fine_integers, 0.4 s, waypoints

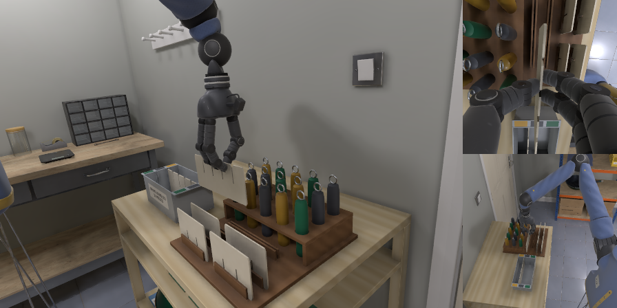R 534 -592 214, -7 -2 -100, -98 17 7, 0, tips 0 -9 176, 15 10 178, -15 10 178. Base. Camera 67 -1084 432, 68 67 -28, 68 -73 -10
53365,-59235,21379,19762,-23570,-484,0,0,-938,17622,1517,994,17776,-1517,986,17750,0,0,0

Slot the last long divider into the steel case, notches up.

54295,-44319,22071,19613,-23366,-372,0,0,1205,16403,1517,-801,16986,-1517,-695,16974,-1,-1,-1
